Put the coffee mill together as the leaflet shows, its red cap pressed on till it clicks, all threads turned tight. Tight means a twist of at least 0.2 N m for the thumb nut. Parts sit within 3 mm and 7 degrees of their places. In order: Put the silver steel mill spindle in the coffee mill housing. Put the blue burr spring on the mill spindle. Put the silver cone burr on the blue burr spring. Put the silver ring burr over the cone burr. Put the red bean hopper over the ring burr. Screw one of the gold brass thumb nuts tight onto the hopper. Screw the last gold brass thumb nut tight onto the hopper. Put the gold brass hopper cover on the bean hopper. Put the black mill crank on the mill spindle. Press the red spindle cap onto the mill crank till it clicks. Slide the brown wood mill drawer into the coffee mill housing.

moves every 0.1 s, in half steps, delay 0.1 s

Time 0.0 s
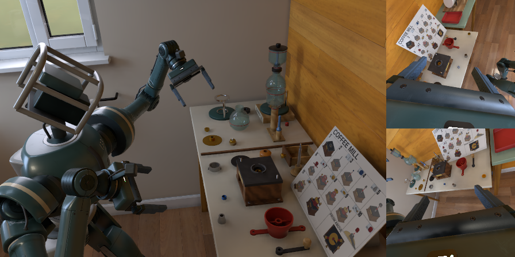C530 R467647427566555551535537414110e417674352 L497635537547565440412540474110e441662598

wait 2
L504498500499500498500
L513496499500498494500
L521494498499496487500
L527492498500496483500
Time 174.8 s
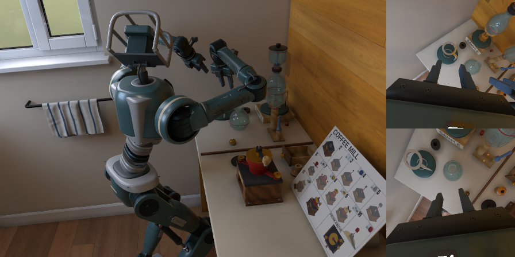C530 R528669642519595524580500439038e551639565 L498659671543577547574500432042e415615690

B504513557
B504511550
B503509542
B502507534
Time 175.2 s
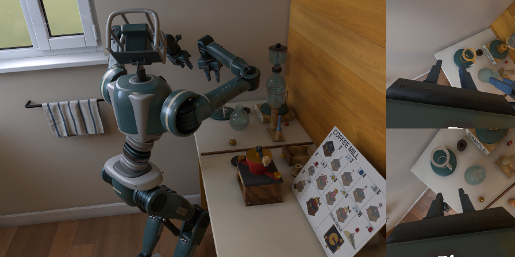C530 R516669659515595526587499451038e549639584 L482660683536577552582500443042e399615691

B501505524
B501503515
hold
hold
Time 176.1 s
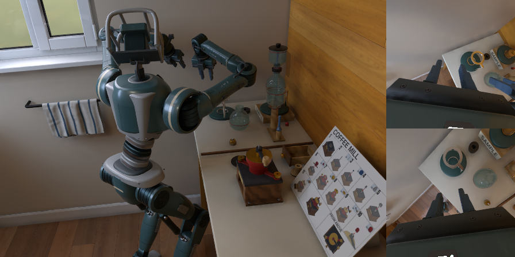C530 R509669666513595528590500457038e547639595 L474659687532577554586500449042e388615689

Re496448480
Re493438477
Re489440478
Re485442480
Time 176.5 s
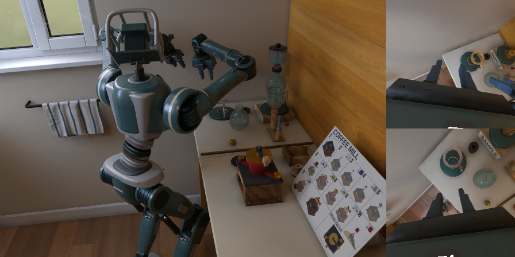C530 R509669666514595528590500457038e546627590 L474659687532577555586500449042e388615689

Re482444481
R500500500e486462486
Re493484494
hold
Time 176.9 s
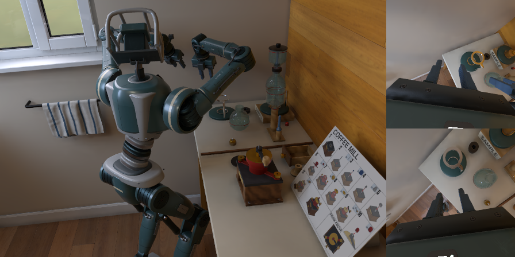C530 R509669666514595528590500457038e543619588 L474660687532577554586501449042e388615689

R500500500
hold
R501500497
R517502484502498499500
R537502468506494498500
R559504448512490497500
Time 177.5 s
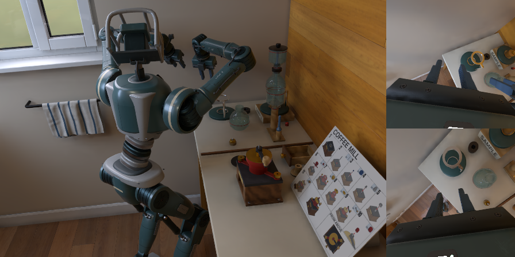C530 R512669663514595529591500458038e546620583 L474660688532577554586500449042e388615689

R573506436516486496500
R577506430516486496500
R579506429514486497500
R579506429514486497500
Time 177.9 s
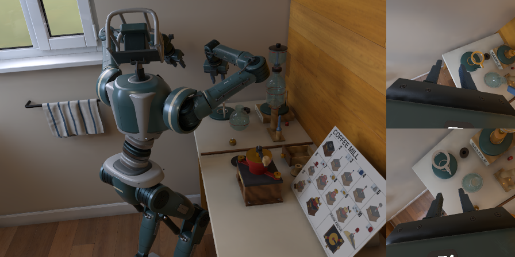C530 R525670652513591539594501466038e555625565 L474659687532577554586500449042e388615689

R579506429516486496500e518548372
R579506429516486496500e505552373
R579506429516486496500e493556376
R583510434514486497500
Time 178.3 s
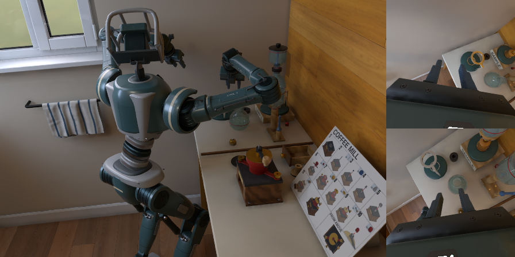C530 R544672635511585552597502478038e559639532 L474659687532577554586500449042e388615689

R586512440516486496500
R591516448516486496500
R592520456516486496500
R593524469514486498500
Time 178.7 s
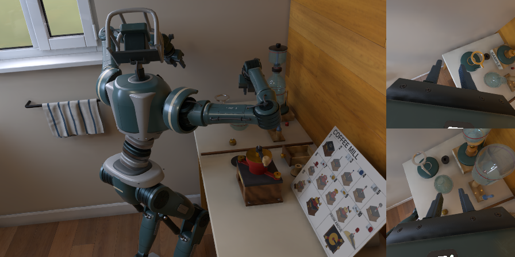C530 R561674623507579561599501487038e555648517 L474659687532577554586500449042e388615690

R593526480514486498500
R592530489514486498500
R591534496514488498500
R591536502514490498500
